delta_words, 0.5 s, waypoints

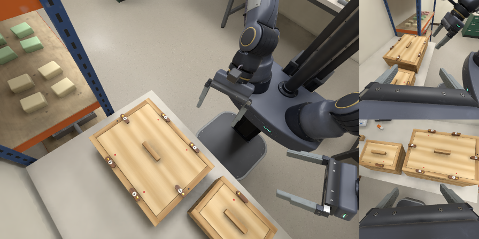R 160 471 270, -26 86 -44, -86 0 52, 110. L 307 423 81, -76 51 41, 53 11 84, 110. Camera 704, 8 89 45, 100 -9 0

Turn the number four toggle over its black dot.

done
